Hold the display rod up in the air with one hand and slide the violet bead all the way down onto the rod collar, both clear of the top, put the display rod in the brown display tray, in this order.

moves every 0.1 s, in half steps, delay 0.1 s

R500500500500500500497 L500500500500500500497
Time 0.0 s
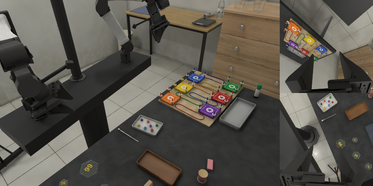C537 R434612388538592506531493405075 L524617533538590477492528596075

R505506502496492502500 L496504482502506499500
R512512508490478502492 L492512453504516498493
R521522512482462504500 L489522422505528496500
R526532514476450506494 L487530398506538495494
R532538516473440508500 L483534380508544494500
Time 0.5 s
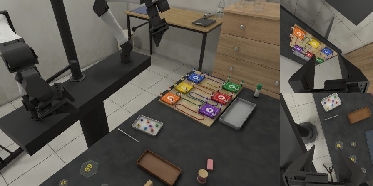C537 R437615391535593505550486414061 L522620519536589473509525596059

R532542518473436508494 L480536373510546493494
R535542519471432509500 L478538368508546494500
R534540518471432509495 L477536366507546492494
R535540519471434509500 L476538364507546492500
R536542521471434509494 L476538364510548493494
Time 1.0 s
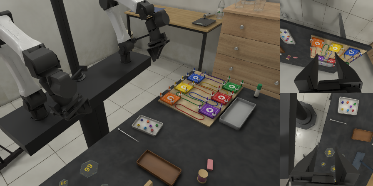C537 R446625395528596500586475456050 L517629488529590466547517587047

R537542523470434507500 L477538366510548493500
R538540520470432507495 L477536366508548494494
R539540520470432507500 L479536365508548494500
R539540520469432509494 L480538364509550491494
R538540520469434509500 L482538368509550491500
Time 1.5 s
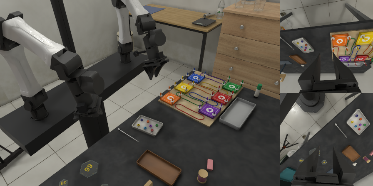C537 R455635401524597491596477513033 L512637457520591463577509563029

R537540519471434509496 L483538374510550493494
R537542519471434509500 L483540374508548494500
R538544520470434507495 L479546376508546494500
R538554520472438506500 L479554385506538495500
R537566519476448506500 L481562403505526498500
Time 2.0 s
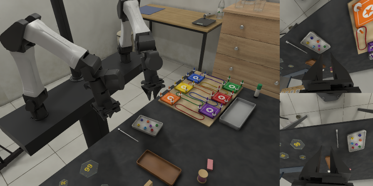C537 R464645405526595481577492564024 L508647427511592463595501531023

R533572516485464505500 L483564424504516500500
R525570513492480501500 L488562444
R515560509496492502500 L493554459
R509546505 L495542469
R505530502 L497526479
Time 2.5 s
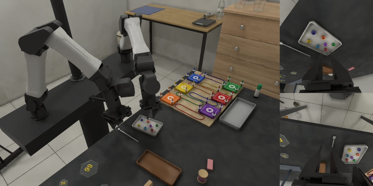C537 R470660409527594479565498576024 L505660413509593464597500525023

hold
R500506500 L498504495
L498502496
hold
R501502508499500498500 L500504500
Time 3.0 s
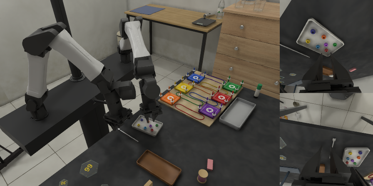C537 R470662409527594480565498576024 L505661412509593464597500524023

R502504523498500495500 L499510503499498503500
R503508531499500492500 L498516505497498503500
R504512533498500490500 L498518505495498504500
R505514526499500492500 L500516504
R505514515 L500514500497500503500
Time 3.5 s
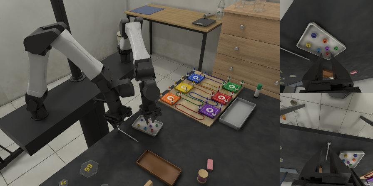C537 R470664415531593479564496576024 L505665414507593463597502525023

R504510509 L499508498
R502506504499500498500
L499504498
hold
hold
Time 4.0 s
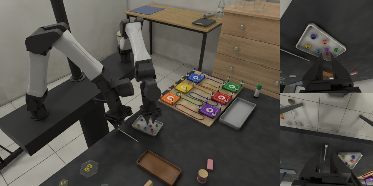C537 R470665417533592479564495577024 L505666413506593463597503525023

R500506500 L500506500
R502512499 L503512501
R502516499 L503516503
R502516499 L503518503501498502500
R500514500 L501518502
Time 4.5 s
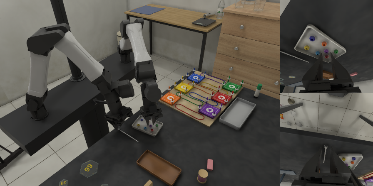C537 R470668417533592479564495577024 L506668414506593463597504525023

R500514500 L501516502
R502512499 L500512500
R501508497500502500500
R501504497 L499506498
R502504499500502500476 L500506500498500501489
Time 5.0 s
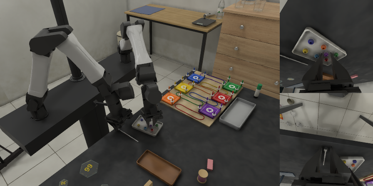C537 R471670417533592479564495577024 L506670414506593463597504526023

hold
hold
L498504501500500500497
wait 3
R497498499 L501498502
R497490499 L501490502
R498480496 L499478503
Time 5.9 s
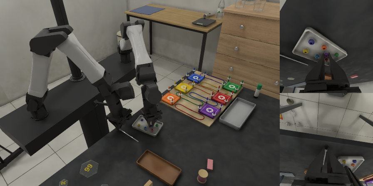C537 R471669417533592479564494577009 L506670414506592462597504526013

R500468496 L498466501
R504462498 L499460498
R502464499 L501462497
R501474497 L500472500
L500484500
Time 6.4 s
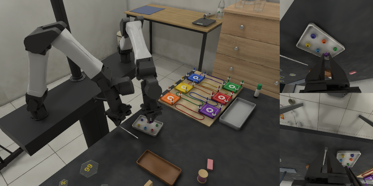C537 R471662417532592479564495576009 L505663414506592462597504525013

R502494499
hold
R502496499499500498500
R507490506499492492500 L501478513498496505500
R516482515498476481500 L501454530496490511500
R526472528499462468500 L501430550492484517500
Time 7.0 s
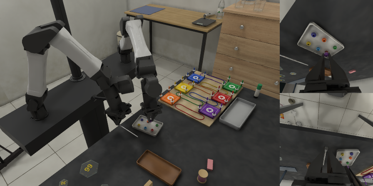C537 R471661417536591480562493579009 L506660415505592461596506527013

R531464539500450461500 L505414564490480522500
R533460544498446457500 L503406571487480525500
R532460547497442455500 L504404573487478525500
R530460548499442454500 L504404573487478525500
R531458550499442454500 L503402571487478525500
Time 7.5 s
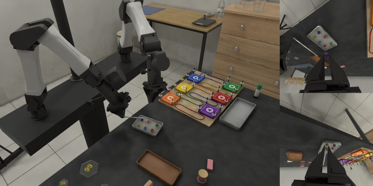C537 R478653426567574499521482596008 L507640430496588453588525540013

R529456550499442454500 L502402572488478527500
R528456549499442454500 L502402574488478527500
R527458551499442454500 L501404574488478527500
R527458549498444457500 L501406574489480525500
R523462547499448459500 L501412570488480523500
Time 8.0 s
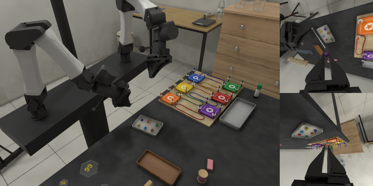C537 R485643437582546534470485594008 L509617447488581443573546550013

R521466541498452461500 L501422561490482522500
R517470534499458468500 L496446544491486519500
R515474528498464472500 L485478524494490516500
R512478523499470478500 L480502509496492511500
R510482517499478483500 L481516497
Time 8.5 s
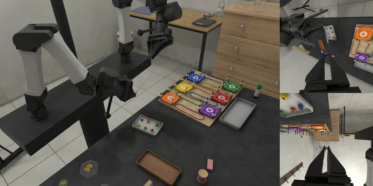C537 R489636445575526561437498578008 L508605457484575436560559555013

R508488512499486487500 L488514492
hold
hold
hold
L504510498
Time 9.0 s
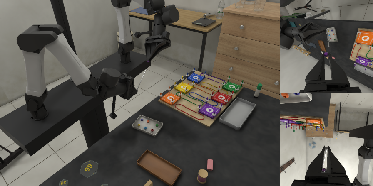C537 R490635447571522567431503573008 L506607457483575436558560555013

L506518495
L506524493
L503524492
L499522494
L495520494
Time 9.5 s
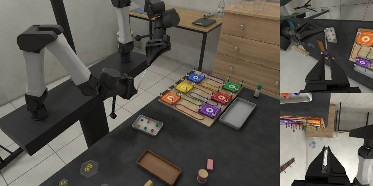C537 R490635447571522567431503573008 L506612455484575435558560555013

hold
L498508496
hold
hold
L500506496
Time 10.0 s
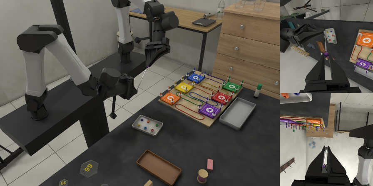C537 R490635447571522567431503573008 L505613455483574435558560555013

L499510492
L499512492
L497514493
L494516492
L494516492
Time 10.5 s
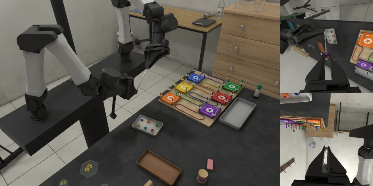C537 R490635447572522566432503573008 L504616454483575436558560555013

L496516491
L496516491
hold
L502506495
hold
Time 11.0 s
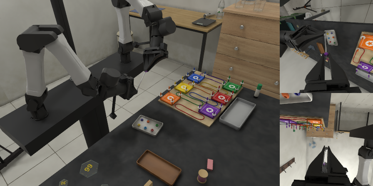C537 R490635447572522566432503573008 L503618452483575436558560555013

hold
L499512492505506506500
L494522487513514514500
R501496502 L488532483519520518500
L485538481522522521500
L481546478523524522500
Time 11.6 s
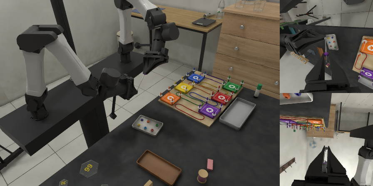C537 R490635447572522566432503573008 L500622450470578445557561555013

L480550476523524522500
L480550476522524521500
L481550478519522518500
L484548479512516512500
L485544481
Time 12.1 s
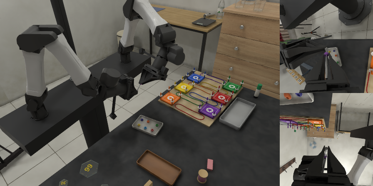C537 R490636446572524565432501574008 L495633445447578466555562556013

L487540482
L491536480
L497528479
hold
L505516482495500494500
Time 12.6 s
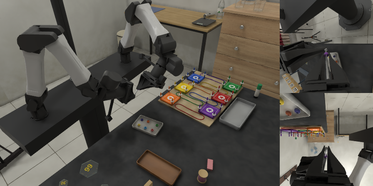C537 R487641446570531565433496574008 L492638444443577470554562557013

L505514482
R523448512504494474500 L506512484
R518460510504494479500 L508506488497500497500
R511472506502496486500 L508500494500502500500
R509482505500498491500 L508496499504508505500
R503494503499498498500 L506492504509512509500
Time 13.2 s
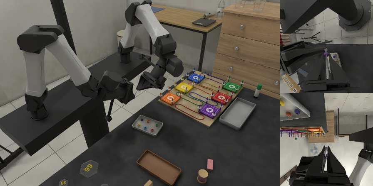C537 R488640446570530565433496574008 L492637444442577472554562557013

R501500502500500500500 L502494504510514513500
R498502501 L501496502510512513500
R497502499500500500500 L498496501507508510500
L498498501
R498502501 L500498500501502502500
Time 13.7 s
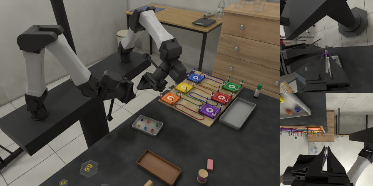C537 R488640446570530564433496574008 L493636445434574483554562557013

hold
hold
L494508496
L488516492
L484524490
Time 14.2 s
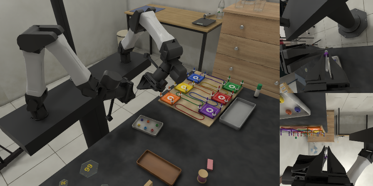C537 R488640446570530564433496574008 L492637445434573484554562557013

L482526489
L483526488
L487522491
L490516492
L490512493
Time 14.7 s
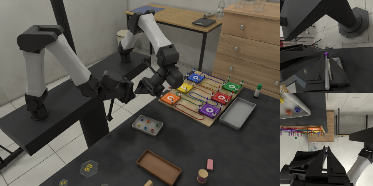C537 R488640446570530564433496574008 L489642442434573484554562557013

L495510494
R503496501499500498500
hold
hold
L498504496498498501506
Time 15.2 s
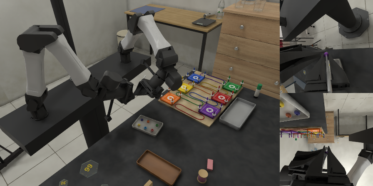C537 R487641446570532564433495575008 L488643442434573484555561557013

hold
L499498494498498501513
L513482499497496497500
L522456501491492500514
L546430514483484492500
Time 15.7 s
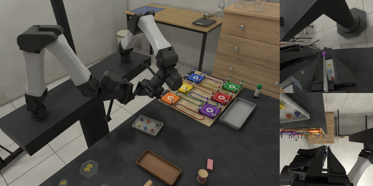C537 R487642446570532564434495575008 L490642443436575484556560557043

R507492497500502496500 L565412528477478484511
R513496475498512501500 L578396537471470474500
R517504446498524510500 L583394544471466465508
R523512415499538518500 L574410561481476449500
R526518392500550524500 L559434579497488435505
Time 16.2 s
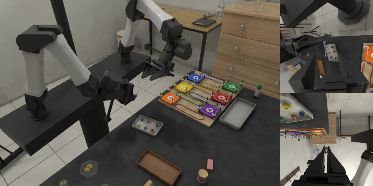C537 R489642439574535557441493581008 L507621450458580457556560557065

R527522376497558528500 L543462586511498432500
R529524364497562532500 L534482586520504432503
R527526361498566534500 L526494576523508439500
R525526361498566534500 L519496566520508447500
R523528362498566534500 L514496551514506459500
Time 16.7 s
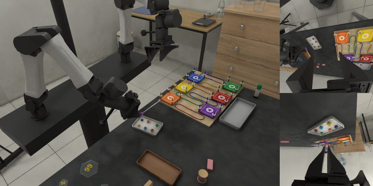C537 R495648410581555518487486598008 L515614469504594466578519560073

R524530364498566534500 L511496539510506469500
R522538374498566534500 L507498521507504481500
R519544391497562532500 L502500510
R512552415499558531500
R509556437501550530500
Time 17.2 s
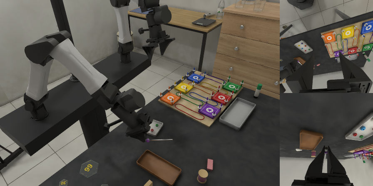C537 R500656381563575479540492591008 L517614476519594472581501558073

R505556458505538531500
R502550475511524530500
R500540485514512527500
R501530488514506522500
R504520494512502517500
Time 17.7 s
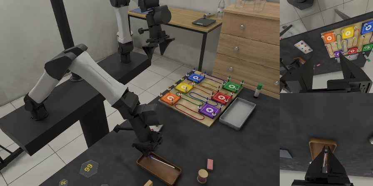C537 R502667373539588472561498579008 L517614476519594472581501558073

R503514497508502512500
hold
R500508500
R500506500503500501500
hold
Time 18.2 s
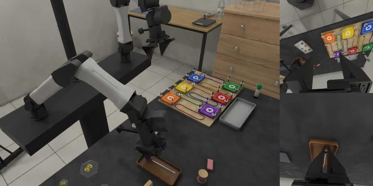C537 R503668372533591476561499579008 L517614476519594472581501558073

hold
R500506500504500505500
R502506499506500508500
R502506499506500508500
R502504499504500505514
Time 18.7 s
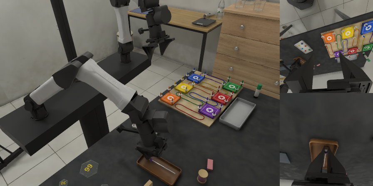C537 R503669372530593478561499579008 L517614476519594472581501558073

hold
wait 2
R499500503
R499488503
R495472504503500501508
R490448507
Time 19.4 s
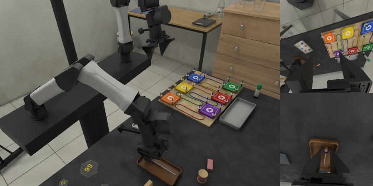C537 R503668372528594479561499579022 L517614476519594472581501558073

R485428511500500500520
R474414516
R467412519500502500516
R463418521
R467428519500500500509
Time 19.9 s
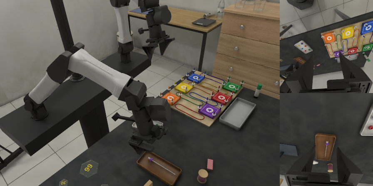C537 R498650375528594480561499579066 L517614476519594472581501558073

R470440516
R476452511
R485470507
hold
R498496501500502500500
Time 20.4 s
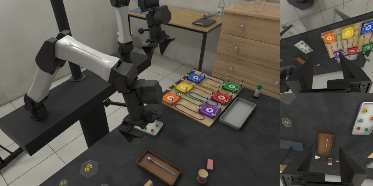C537 R492639378528594480561499579075 L517614476519594472581501558073

R497498499
hold
hold
hold
hold
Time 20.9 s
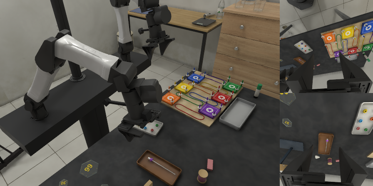C537 R492639378528594480561499579075 L517614476519594472581501558073

hold
hold
hold
hold
hold
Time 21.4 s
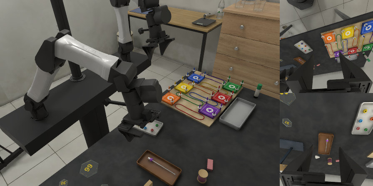C537 R492639378528594480561499579075 L517614476519594472581501558073

done
